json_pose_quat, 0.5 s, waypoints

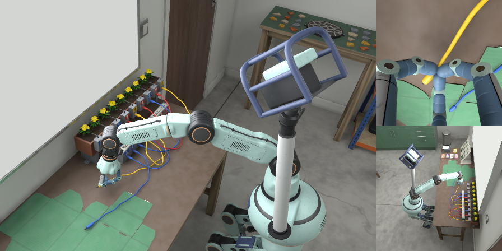R 598 335 37, 6 12 -99, -90 44 0, 1, tips 0 -12 133, 3 3 133, -7 5 132. Base. Camera -55 1090 1228, 29 -70 -65, -89 -44 8
{"arm": {"position": [0.598, 0.335, 0.037], "rotation": [0.059, -0.529, 0.846, 0.035], "gripper": 0.001, "thumb": [0.000, -0.012, 0.133], "index": [0.003, 0.003, 0.133], "middle": [-0.007, 0.005, 0.132]}, "base": [0.000, 0.000, 0.000]}

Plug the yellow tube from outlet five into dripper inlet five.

{"arm": {"position": [0.587, 0.286, 0.109], "rotation": [0.093, -0.348, 0.932, 0.032], "gripper": 0.014, "thumb": [0.000, 0.008, 0.117], "index": [-0.021, -0.012, 0.105], "middle": [0.014, -0.008, 0.109]}}
